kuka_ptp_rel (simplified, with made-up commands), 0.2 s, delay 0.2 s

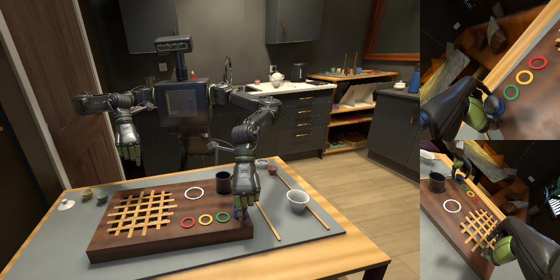R joints 96 35 -86 99 74 -66 38, 536 -64 194, -1 0 -100, 87 50 -1, 7, tips 15 31 124, 16 63 126, 7 43 74, -10 40 66, -22 39 59. L joints 82 45 -83 72 65 -57 32, 655 302 96, 0 0 -100, -100 0 0, 39, tips 15 -9 124, 15 -82 126, 6 -44 65, -10 -42 58, -22 -41 52. Torso joints 352. Base. Camera 1158 303 536, -91 -14 -39, -12 99 -7

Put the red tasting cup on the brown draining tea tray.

L: PTP_REL {A1 0.85, A2 0.15, A3 0.43, A4 0.32, A5 0.42, A6 -1.16, A7 -0.30}
L: GRIP(42.5)
L: SET_middle({middle_x 0.0, middle_y 0.5, middle_z 1.8})
L: SET_little({little_x -0.6, little_y -0.3, little_z 1.1})
